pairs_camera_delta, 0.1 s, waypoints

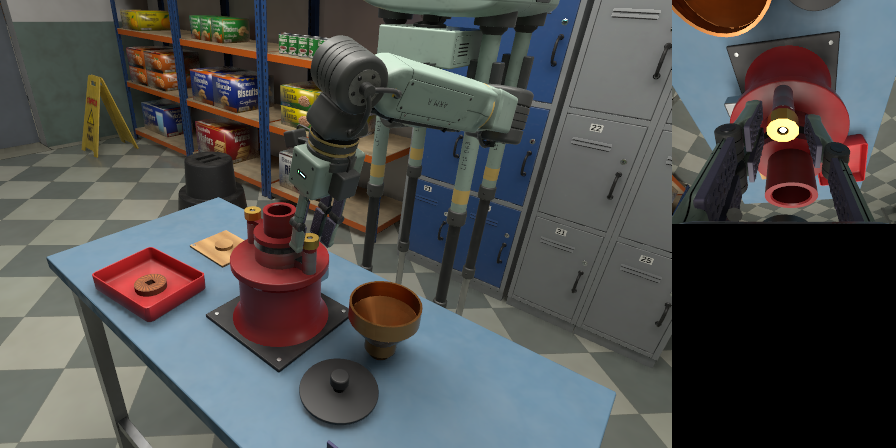R -38 16 634, -21 76 61, -74 29 -61, 37. Camera 512, 5 -88 -47

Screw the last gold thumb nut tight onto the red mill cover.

position x=+2 y=+1 z=-1 rotation rx=+7.1 ry=-2.7 rz=+5.8
